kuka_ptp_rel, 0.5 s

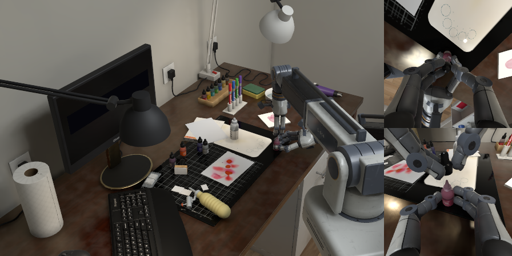R joints -15 63 177 85 -46 -17, 663 170 32, 39 84 -38, 91 -42 0, 19, tips 0 -19 145, 12 18 146, -12 18 146. L joints 1 85 198 0 -85 168, 668 176 98, 0 0 -100, 98 -20 0, 10, tips 0 14 145, 12 -14 146, -12 -13 147. Torso joints 634. Camera -788 723 1113, 83 -12 -54, -17 -98 -4

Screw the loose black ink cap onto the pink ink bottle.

R: GRIP(4.7)
L: PTP_REL {A1 0.11, A2 -2.42, A3 3.6, A4 0.00, A5 2.42, A6 -0.10}
L: GRIP(0.0)
